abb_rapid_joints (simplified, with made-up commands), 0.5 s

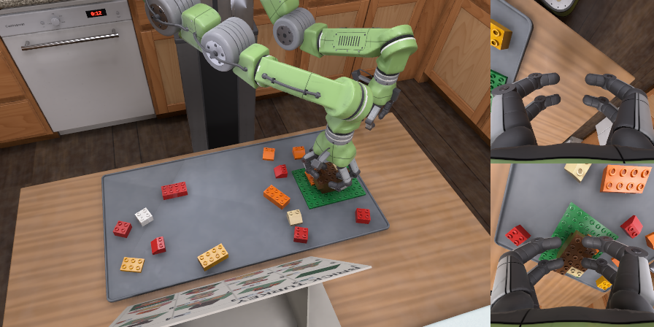R joints -41 38 29 28 141 117 -38, 521 183 70, 0 0 -100, -78 -63 0, 27, tips 18 -22 131, 18 21 131, -18 21 130, -18 -21 131. L joints 37 -36 67 81 123 144 32, 333 387 55, 0 0 -100, -58 82 0, 33, tips 18 25 130, 18 -25 130, -18 -25 131, -18 25 130. Torso joints 769. Base. Camera 1042 -136 806, -63 13 -76, 20 98 0
T_ROB_R: MoveAbsJ [-40.8,38.3,28.7,28.4,140.8,117.1,-37.6], v10, fine, tool0;
T_ROB_R: g_MoveTo 27.4;
T_ROB_R: Set_thumb [18.4,-21.9,131.1];
T_ROB_R: Set_index [18.4,21.5,131.0];
T_ROB_R: Set_middle [-18.4,21.3,130.4];
T_ROB_R: Set_ring [-18.4,-21.4,131.1];
T_ROB_L: MoveAbsJ [36.9,-36.4,66.7,80.6,123.3,143.7,31.7], v10, fine, tool0;
T_ROB_L: g_MoveTo 33.5;
T_ROB_L: Set_thumb [18.5,24.6,130.2];
T_ROB_L: Set_index [18.4,-24.9,130.1];
T_ROB_L: Set_middle [-18.4,-25.3,130.6];
T_ROB_L: Set_ring [-18.4,24.6,130.1];
Set_torso [768.6];
Set_base [0.0,0.0,0.0];

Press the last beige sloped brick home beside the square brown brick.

T_ROB_R: MoveAbsJ [-30.3,40.6,27.5,20.6,145.5,107.7,-90.6], v300, fine, tool0;
T_ROB_R: Set_thumb [18.4,-21.3,130.3];
T_ROB_R: Set_index [18.4,21.7,130.9];
T_ROB_R: Set_middle [-18.4,21.6,130.7];
T_ROB_R: Set_ring [-18.4,-21.7,131.1];
T_ROB_L: MoveAbsJ [37.1,-36.4,66.6,80.6,123.3,143.7,31.6], v10, fine, tool0;
T_ROB_L: g_MoveTo 33.6;
T_ROB_L: Set_index [18.4,-25.1,130.2];
T_ROB_L: Set_middle [-18.4,-25.0,129.9];
T_ROB_L: Set_ring [-18.4,24.9,130.2];
Set_base [0.2,0.2,0.0];
